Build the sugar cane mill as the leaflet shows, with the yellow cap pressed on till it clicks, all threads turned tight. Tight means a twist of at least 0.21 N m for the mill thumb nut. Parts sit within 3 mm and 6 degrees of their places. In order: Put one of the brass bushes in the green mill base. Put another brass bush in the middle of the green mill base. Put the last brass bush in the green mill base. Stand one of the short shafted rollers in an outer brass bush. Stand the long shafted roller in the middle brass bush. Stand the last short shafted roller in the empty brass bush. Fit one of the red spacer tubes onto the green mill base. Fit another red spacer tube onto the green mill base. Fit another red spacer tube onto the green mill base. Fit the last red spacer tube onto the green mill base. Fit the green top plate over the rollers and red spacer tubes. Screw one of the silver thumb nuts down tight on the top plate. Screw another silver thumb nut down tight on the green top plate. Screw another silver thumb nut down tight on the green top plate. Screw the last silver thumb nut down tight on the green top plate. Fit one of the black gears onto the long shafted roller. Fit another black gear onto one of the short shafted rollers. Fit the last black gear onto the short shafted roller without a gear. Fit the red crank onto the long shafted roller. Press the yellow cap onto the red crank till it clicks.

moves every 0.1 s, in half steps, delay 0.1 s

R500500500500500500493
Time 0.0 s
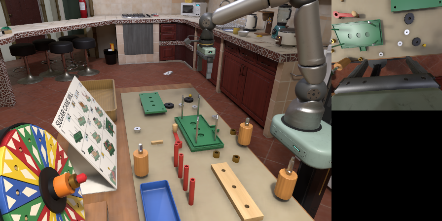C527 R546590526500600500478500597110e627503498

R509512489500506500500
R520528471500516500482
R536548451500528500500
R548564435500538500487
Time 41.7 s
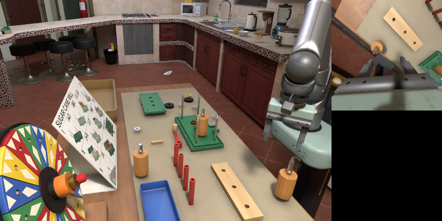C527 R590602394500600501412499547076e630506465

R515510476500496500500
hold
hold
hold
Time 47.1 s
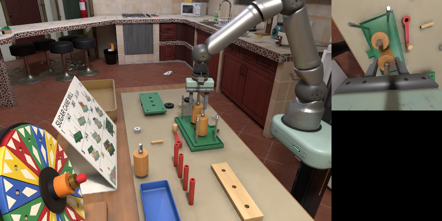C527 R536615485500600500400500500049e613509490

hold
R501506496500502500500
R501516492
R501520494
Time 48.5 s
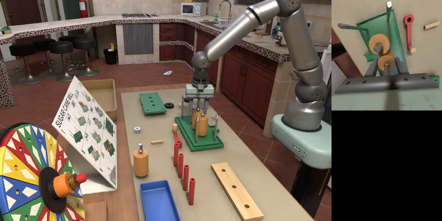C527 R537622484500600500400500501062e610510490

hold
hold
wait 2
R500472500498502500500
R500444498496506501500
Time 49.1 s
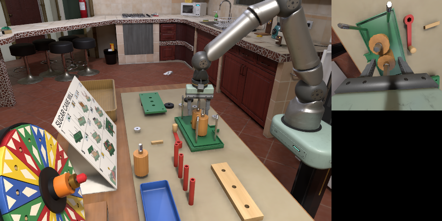C527 R537620484500600499400500501064e611510490

R495428491496508501500
R483428478494510501503
R461446451490514501500
R442470425488518502500
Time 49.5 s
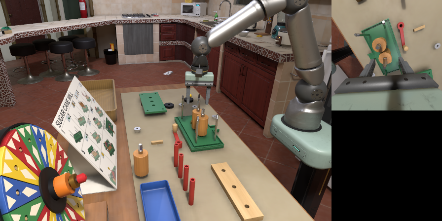C527 R532605478499600494400499510067e614508489

R427492406488518500500
R425504401488518502503
R423510399488518504500
R423510399488518504500
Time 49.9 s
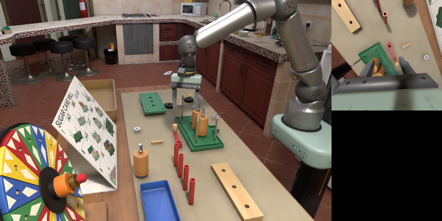C527 R516604457497599486403500523070e601516484

R421508399486520504500
R421508401487520506503
R421510401489518505500
R421510399489518505500
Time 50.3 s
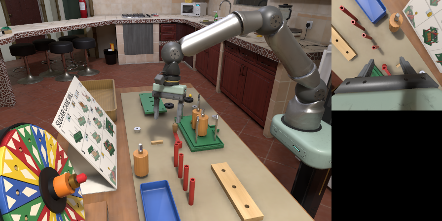C527 R499606435492597477407501537073e587528475

R421510401489518507500
R426510407489518507503
R440512427491514505500
R457514451493510505500
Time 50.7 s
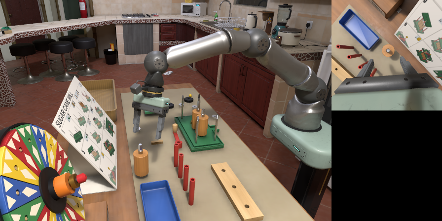C527 R483609415485595472413501548076e576546464

R479508477
R493504493498502502500
R498500500
hold
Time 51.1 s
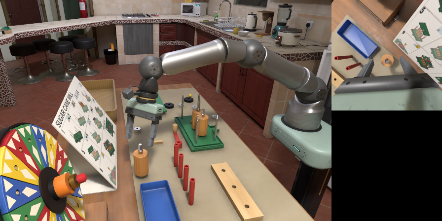C527 R481610412483594470414500551076e575550462

hold
R500518500
R500540500
R500560498
R500568498
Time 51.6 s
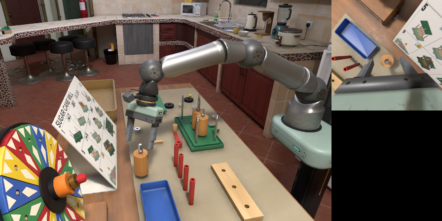C527 R481615412483594470414500551076e574551462

R500560500
R498542500500500500479
R500524500
R500510500
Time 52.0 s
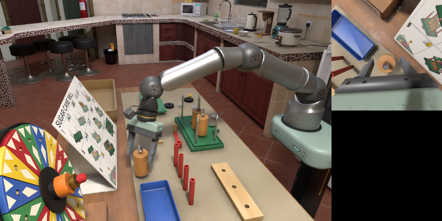C527 R480627412483594470414500551055e573554462

hold
hold
R500500500500500500460
R500500500500500500460
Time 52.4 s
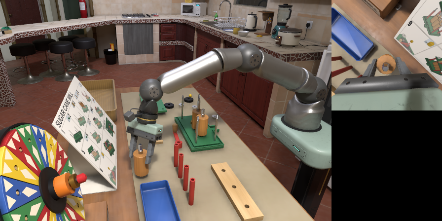C527 R480628412483594470414500551049e573554462

R500500500500500500490
R500500500500500500490
R500500500500500500490
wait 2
R507482511500496500500
R518466528500492500500
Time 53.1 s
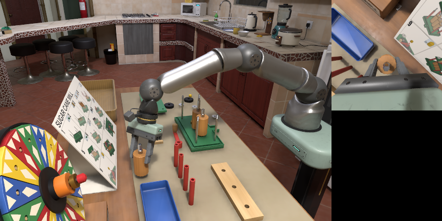C527 R481627413483594470413500550049e573553463

R535450556500486500500
R548446578500480500500
R556444592500478500500
R558446593500476500500
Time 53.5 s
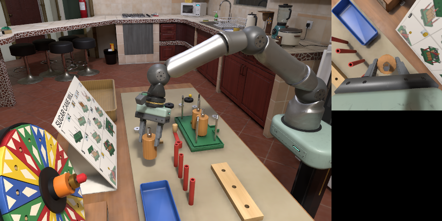C527 R491616428487594468407500538049e581536475

R560448593500476500500
R561446595500476500500
R561446595500476498500
R558448593500476498500
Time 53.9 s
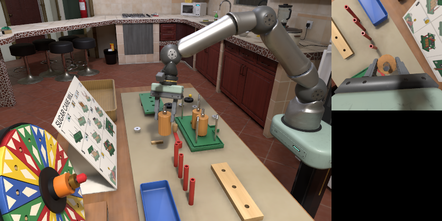C527 R504605449493594466402500520049e592522489

R559448595500476500500
R559446595500476500500
R559446595500476500500
R559448595500476498500
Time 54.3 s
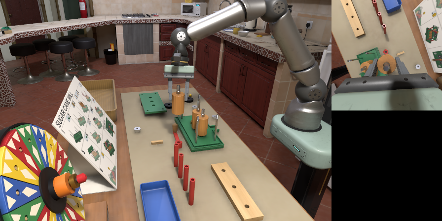C527 R517594469499594465400499503049e604514498

R561448597500476498500
R559456595500476500500
R551480584500476500500
R543510569500478500500
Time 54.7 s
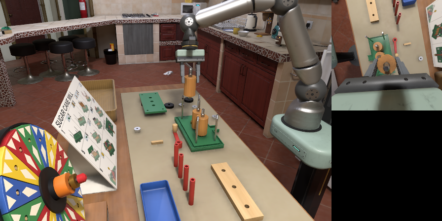C527 R530586489505594466401499485049e614509503

R528552547500480500500
R518586528502480500500
R508606513502482498500
R502606504500486498500
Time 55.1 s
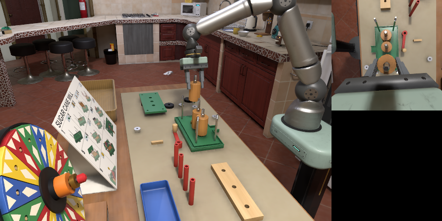C527 R534602496510594467405500470049e610512507

R502586500500490500500e463522507
R500560500500494502500
R500528500
hold
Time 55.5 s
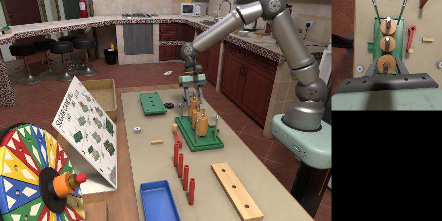C527 R534617496512594468406500465049e604515509

hold
hold
hold
R501506496
R503514494
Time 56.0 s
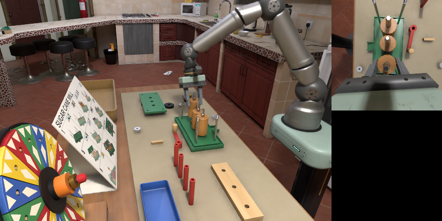C527 R534617496512594468406500465049e604515509

R501520496
R500520498
R500520500
R500518500
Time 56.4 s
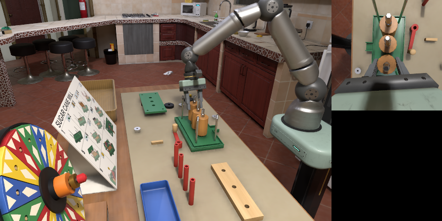C527 R534621495512594468406500465049e602517509

R500510500
hold
hold
R500500500500500498515
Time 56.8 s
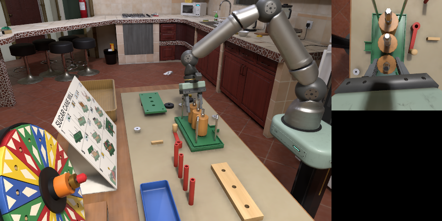C527 R534624495512594468406500465049e602517510

hold
hold
hold
hold
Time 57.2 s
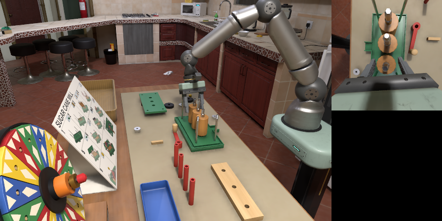C527 R534624495512594468406500465064e601517510

hold
R500474500502502502500
R500442500502506502500
R500410500504508501500
R496396497506510501497
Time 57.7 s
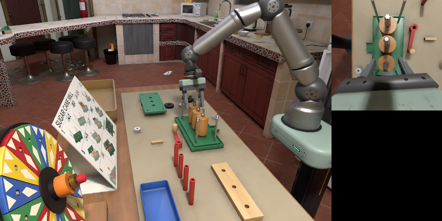C527 R534615495511594469405500468064e607513507

R491406477508514503500
R484432454510516503496
R474466425512516502500
R467496401512518502495
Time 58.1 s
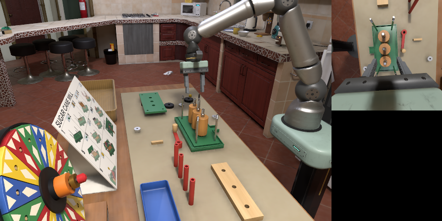C527 R532597488505597475402500478057e613509500

R464518390512520502500
R461526388512520502496
R463528388512518500500
R463528388512518500495
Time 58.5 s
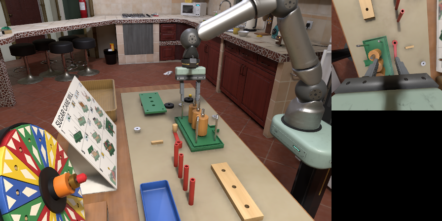C527 R524601464501599484400500493048e605513490

R463528388512518500500
R466530391512518500496
R468538395514520500500
R472544405512518500500
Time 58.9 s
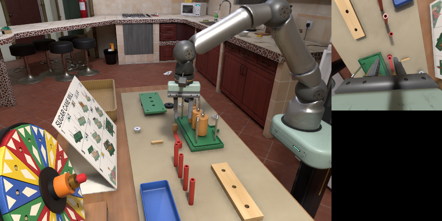C527 R516607439500600493400500507039e594523475

R479548432510514501500
R489544465506510499500
R495526489
R498508498
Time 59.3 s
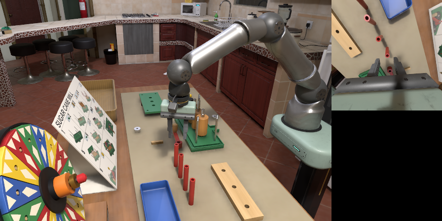C527 R512617427500600500401500516039e588530466

hold
hold
hold
R500522498
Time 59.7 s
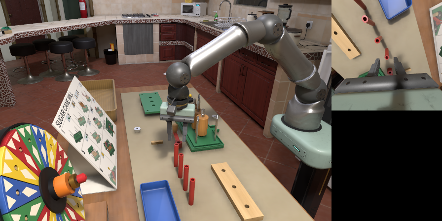C527 R512617427500600500401500516039e588530467

R500544498
R500552498
R500542498500500502482
R500528500
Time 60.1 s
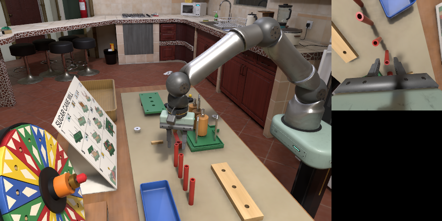C527 R512627426500600500401500516030e586533465

R500512500500500500500
hold
hold
R500500500500500500479
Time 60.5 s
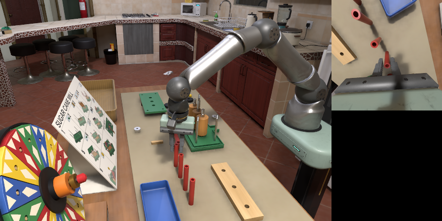C527 R512628426500600500401500516021e585534465

hold
hold
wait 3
R500476500
R501454504
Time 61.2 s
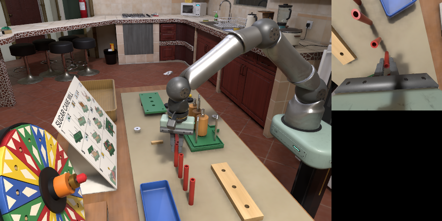C527 R512628427500600500401500516014e586533465

R504450530
R508460560
R509456588
R511452603
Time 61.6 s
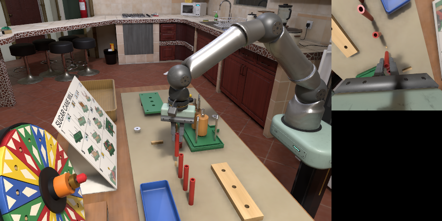C527 R513618435500600500401500516014e591526473

R512450611
R512450611
R512448609
R512450609
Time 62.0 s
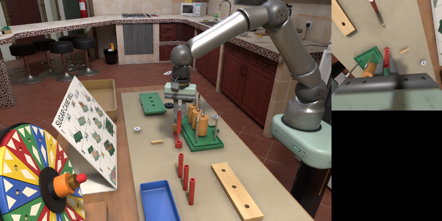C527 R516607460500600500401500516014e599517484

R514450611
R512450611
R512450611
R512452609
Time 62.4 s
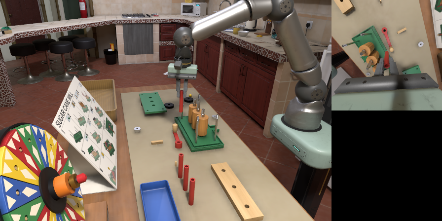C527 R518596484500600500401500516014e606512493

R513456601
R511466587
R505490558
R502512530
